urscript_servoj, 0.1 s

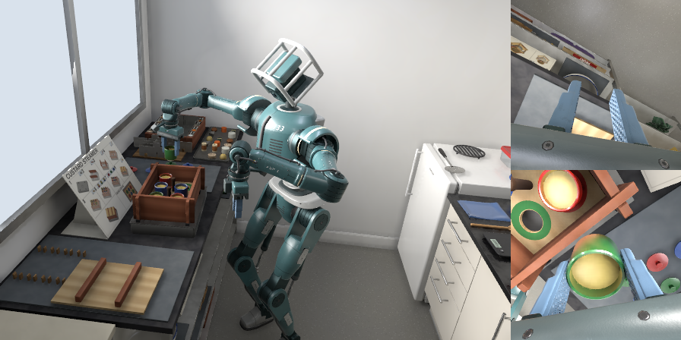R joints 86 76 -79 113 -88 97 7, 393 -364 1020, 1 -1 -100, 50 -86 1, 56. L joints 95 59 -78 101 96 -106 21, 448 302 1087, 0 0 -100, 37 93 0, 34. Torso joints 417. Base. Camera 1108 1330 1838, -52 -73 -44, -83 55 6
servoj([1.5082, 1.3351, -1.3813, 1.9804, -1.5422, 1.6914, 0.1193]) # right
rq_move(126) # right
servoj([1.6599, 1.0310, -1.3585, 1.7649, 1.6766, -1.8457, 0.3741]) # left
rq_move(175) # left
set_torso([0.417])
set_base([0.000, 0.000, 0.0000])

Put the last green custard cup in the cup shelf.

servoj([1.5451, 1.2564, -1.3670, 2.0654, -1.5021, 1.7323, 0.4527]) # right
rq_move(149) # right
servoj([1.6593, 1.0321, -1.3587, 1.7659, 1.6765, -1.8451, 0.3740]) # left
